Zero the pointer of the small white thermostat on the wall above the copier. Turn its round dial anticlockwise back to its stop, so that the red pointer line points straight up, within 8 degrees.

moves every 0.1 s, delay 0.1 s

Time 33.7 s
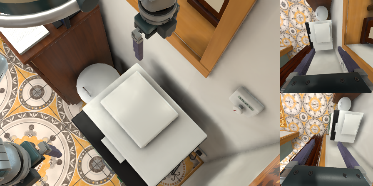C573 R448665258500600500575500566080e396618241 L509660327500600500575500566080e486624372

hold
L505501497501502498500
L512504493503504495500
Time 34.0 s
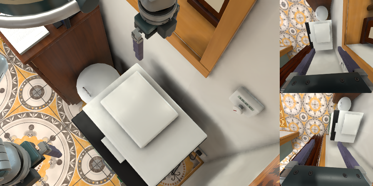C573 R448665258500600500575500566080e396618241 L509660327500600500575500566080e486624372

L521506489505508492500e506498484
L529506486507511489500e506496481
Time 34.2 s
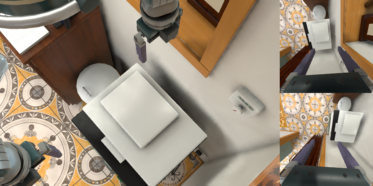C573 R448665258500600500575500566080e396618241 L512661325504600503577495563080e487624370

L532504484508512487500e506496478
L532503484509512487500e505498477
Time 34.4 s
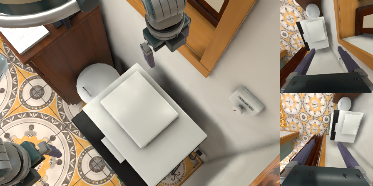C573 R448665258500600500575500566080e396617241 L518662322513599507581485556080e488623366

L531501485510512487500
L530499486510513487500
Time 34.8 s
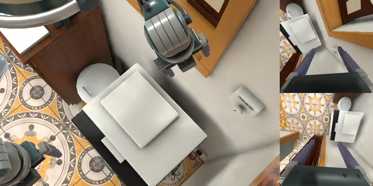C573 R448665258500600500575500566080e396618241 L531663316532593516585464538080e490622356

L526493488512511488500
L524491489513511489500
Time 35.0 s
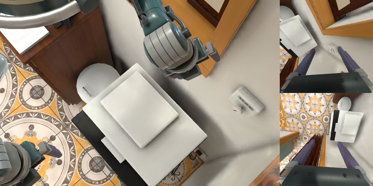C573 R448665258500600500575500566080e396618241 L536662313541589521585454527080e490622351

L522489490513511489500
L521487490514511489500
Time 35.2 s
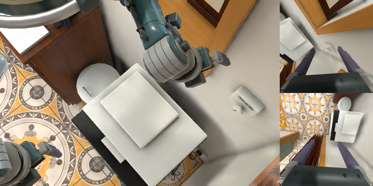C573 R448665258500600500575500566080e396618241 L542659311551582527582444513080e490621345

L520486491514511490500
L518485491515510490500
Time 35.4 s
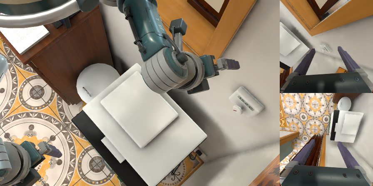C573 R448665258500600500575500566080e396618241 L545657309558576529579439504080e490621343

L516484491515509490500
L515482491515509490500
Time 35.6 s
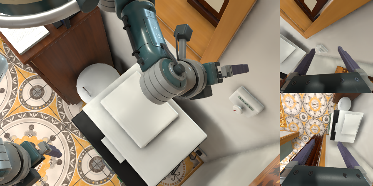C573 R448665258500600500575500566080e396618241 L549654307565569533574434492080e489620339

L514481492516509491500
L512481492516508491500
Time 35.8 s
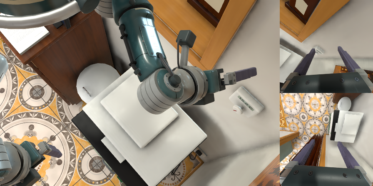C573 R448665258500600500575500566080e396618241 L552650306571560536569430480080e488619336

L511480491516508491500
L509479492516507491500
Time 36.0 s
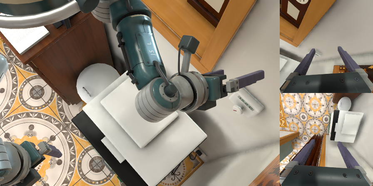C573 R448665258500600500575500566080e396618241 L554646304577551538563429468080e487619333

L508478492517507491500
L507478492517506491500
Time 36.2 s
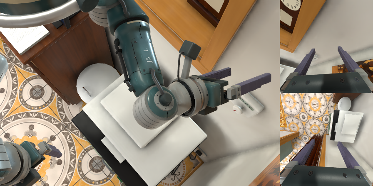C573 R448665258500600500575500566080e396618241 L556642302582542540557429457080e486618331

L505477491517506491500
L504477491517505491500
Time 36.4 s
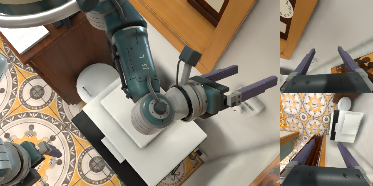C573 R448665258500600500575500566080e396618241 L557637300586531540550432446080e485618328

L502477491517505491500
L501476492517504491500
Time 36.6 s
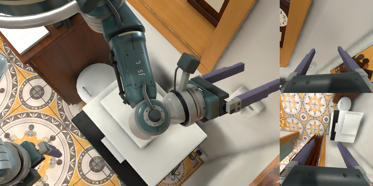C573 R448665258500600500575500566080e396618241 L558632299589520540543436436080e485618327

L500478493516503491500
L499483494513502493500
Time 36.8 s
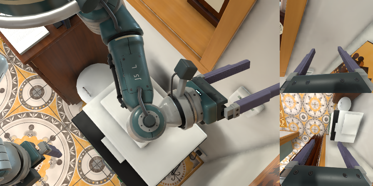C573 R448665258500600500575500566080e396618241 L558627297591510540537442428080e484617325

L499489496508502495500
hold
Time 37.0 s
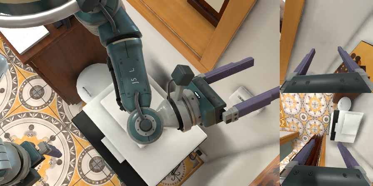C573 R448665258500600500575500566080e396618241 L558624296592502539534446423080e483617324

L500499500501500499500
hold
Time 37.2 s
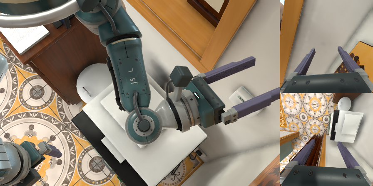C573 R448665258500600500575500566080e396618241 L558623296592500538532447422080e484617325

hold
hold
R500502500 L500503500
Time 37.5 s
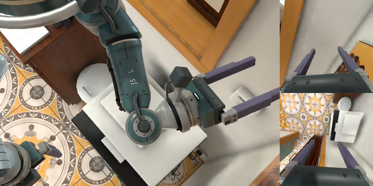C573 R448665258500600500575500566080e396618241 L557623296592500538532447422080e483617324

R500506500e500506500 L500506500e499502500
R500510500e500510500 L500510500e499506500
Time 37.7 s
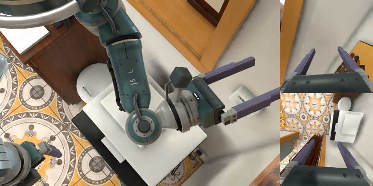C573 R448665258500600500575500566080e396618241 L557624296592500539533447422080e483617324

R500513500e500514500 L500513500e500512500
R500516500e500516500 L500516500e500515500
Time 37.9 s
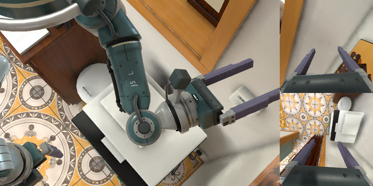C573 R448668258500600500575500566080e396621241 L557627295592500538532447422080e483620324

R500521500e500520500 L500521500e500520500
R500524500e500522499 L500524500e500523499
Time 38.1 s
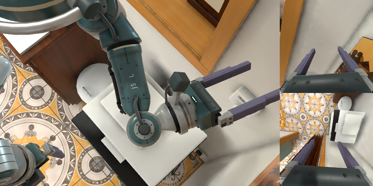C573 R448672258500600500575500566080e396623241 L557630296592500539533447422080e483622324

R500521500e500520500 L500521500e500520500
R500521500e500520500 L500521500e500520500
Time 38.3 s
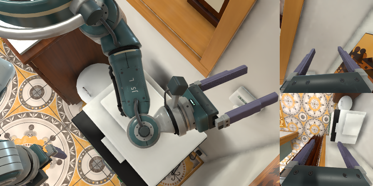C573 R448677258500600500575500566080e396628241 L557635296592500539533447422080e483626324

R500518500e500518500 L500518500e500518500
R500520500e500520500 L500521500e500520500
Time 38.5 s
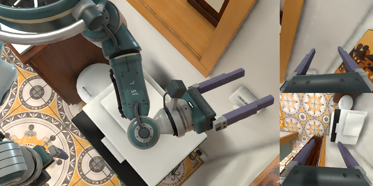C573 R448681258500600500575500566080e396632241 L557639296592500538532447422080e483630324

R500520500e500520500 L500520500e500520500
R500521500e500520500 L500520500e500520500
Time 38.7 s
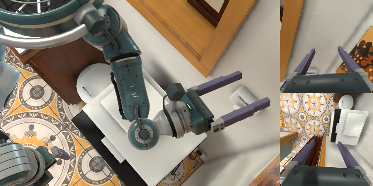C573 R448685258500600500575500566080e396636241 L557644296592500538532447422080e483634324

R500519500e500519500 L500519500e500519500
R500519500e500519500 L500519500e500519500
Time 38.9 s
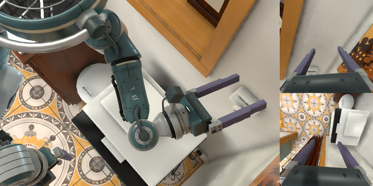C573 R448689258500600500575500566080e396640241 L557647296592500538532447422080e483638324

R500519500e500519500 L500519500e500519500
R500518500e500518500 L500518500e500519500
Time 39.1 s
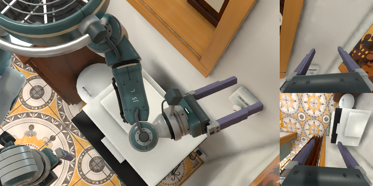C573 R448693258500600500575500566080e396644241 L557651296592500538533447422080e483642324

R500518500e500519500 L500518500e500519500
R500519500e500520500 L500519500e500520500
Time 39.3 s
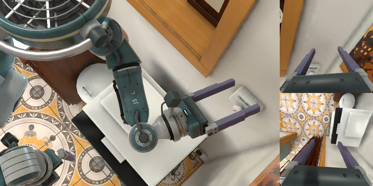C573 R448697258500600500575500566080e396648241 L557655296592500538532447422080e483646324

R500520500e500520500 L500520500e500520500
R500521500e500520500 L500521500e500520500
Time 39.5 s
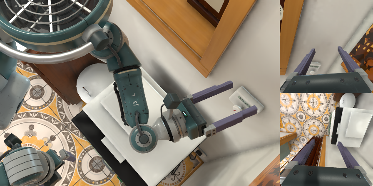C573 R448701258500600500575500566080e396652241 L557659295592500538532447422080e483650324

R500519500e500519500 L500519500e500519500
R500519500e500519500 L500519500e500519500
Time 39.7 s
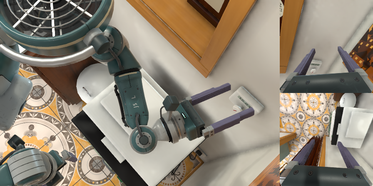C573 R448705258500600500575500566080e396656241 L557664296592500539533447422080e483654324

R500519500e500519500 L500519500e500519500
R500520500e500520500 L500520500e500520500
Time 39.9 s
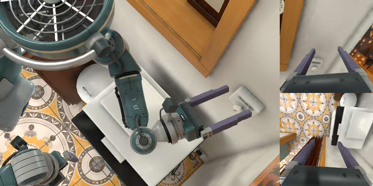C573 R448709258500600500575500566080e396660241 L557667296592500539533447422080e483658324

R500520500e500521500 L500521500e500520500
R500519500e500519500 L500519500e500519500
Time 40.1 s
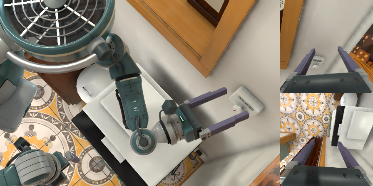C573 R448713258500600500575500566080e396664241 L557672296592500538533447422080e483662324

R500517500e500517500 L500517500e500517501
R500516500e500516500 L500516500e500517500
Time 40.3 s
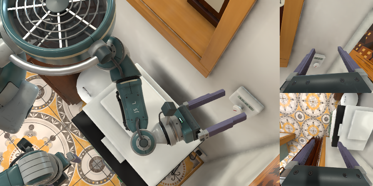C573 R448717258500600500575500566080e396668241 L557675296592500538532447422080e483666324

R500517500e500517500 L500517500e500517500
R500517500e500517500 L500517500e500517500
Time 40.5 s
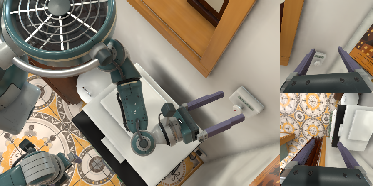C573 R448720258500600500575500566080e396671241 L557679296592500539533447422080e483670324

R500518500e500518500 L500518500e500517500
R500517500e500517500 L500517500e500517500
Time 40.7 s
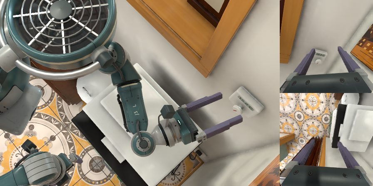C573 R448724258500600500575500566080e396675241 L557682296592500538532447422080e483674324

R500517500e500517500 L500517500e500517500
R500517500e500517500 L500516500e500517500
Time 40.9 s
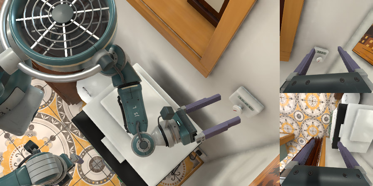C573 R448727258500600500575500566080e396679241 L557686296592500538533447422080e483677324

R500519500e500519500 L500518500e500519500
R500519500e500519500 L500520500e500520500
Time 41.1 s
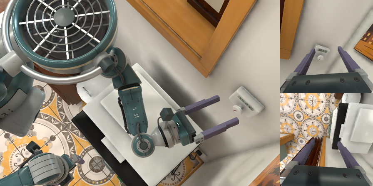C573 R448731258500600500575500566080e396682241 L557689296592500539532447422080e483681324

R500518500e500519500 L500519500e500519500
R500518500e500518500 L500518500e500518500
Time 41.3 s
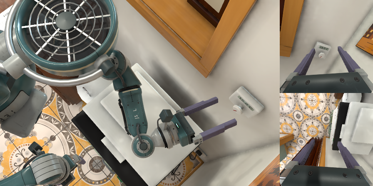C573 R448735258500600500575500566080e396686241 L557694296592500538533447422080e483685324

R500519500e500518500 L500519500e500518500
R500517500e500517500 L500517500e500517500
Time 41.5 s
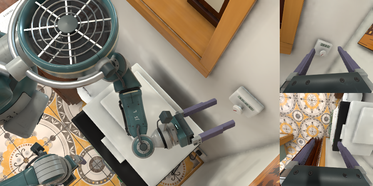C573 R448739258500600500575500566080e396690241 L557697296592500538533447422080e483689324

R500517500e500518500 L500517500e500517500
R500518500e500518500 L500517500e500517500
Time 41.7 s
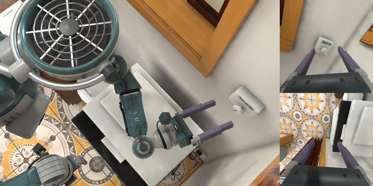C573 R448742258500600500575500566080e396693241 L557701296592500538533447422080e483692324

R500518500e500517500 L500518500e500517500
R500515500e500515500 L500516500e500516500
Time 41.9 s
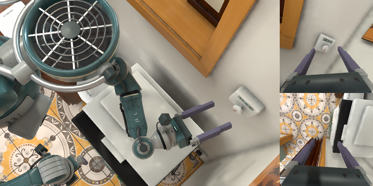C573 R448746258500600500575500566080e396697241 L557704296592500539532447422080e483696324

R500511500e500514501 L500512500e500514501
R500507500e501510501 L500507500e500510501
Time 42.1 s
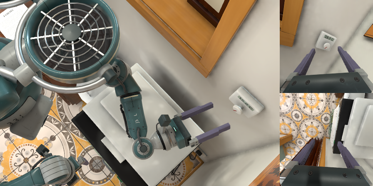C573 R448749258500600500575500566080e396702241 L557708296592500538532447422080e483700324

Le500506501
hold
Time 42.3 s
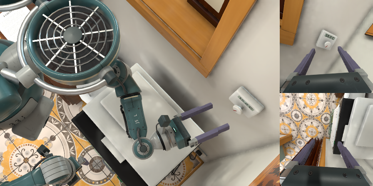C573 R448750258500600500575500566080e396703241 L557709296592500538532447422080e483701324

R500501500
hold
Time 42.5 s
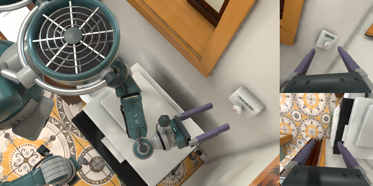C573 R448750258500600500575500566080e396703241 L557709296592500538533447422080e483702324

hold
L507501502500500500463
L514500504
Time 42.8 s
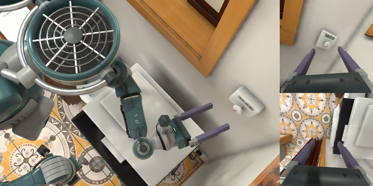C573 R448750258500600500575500566080e396703242 L557709296592500539533447422080e483702324

L520500506
L522500506
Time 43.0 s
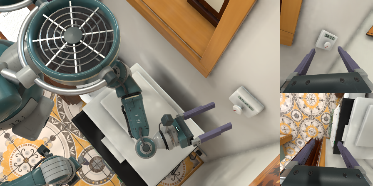C573 R448750258500600500575500566080e396703242 L560709296592500539533447422076e483702324

L522500506
L520499506
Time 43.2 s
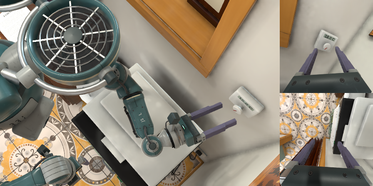C573 R448750258500600500575500566080e396703242 L565709298592500539533447422058e482703323

L515500505
L509500503
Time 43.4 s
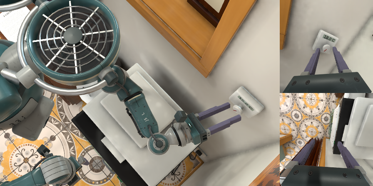C573 R448750258500600500575500566080e396703242 L569708299592500539533447422043e481704321

L505500502
hold
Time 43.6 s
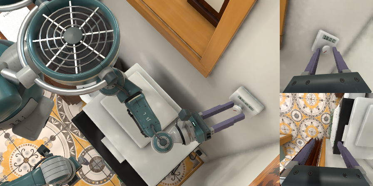C573 R448750258500600500575500566080e396703242 L571709300592500539533447422043e481705319

hold
L500500499500500500482
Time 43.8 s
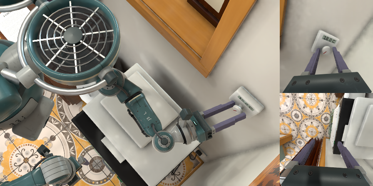C573 R448750258500600500575500566080e396703242 L572708300592500539533447422043e481705319

hold
L500501500
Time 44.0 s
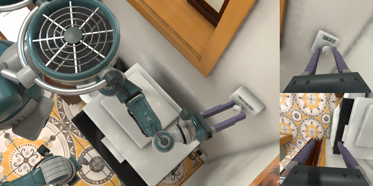C573 R448750258500600500575500566080e396703242 L572708300592500539533447422043e480705319

hold
hold
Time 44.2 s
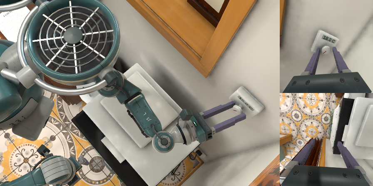C573 R448750258500600500575500566080e396703242 L572708300592500539533447422043e480705319

hold
hold
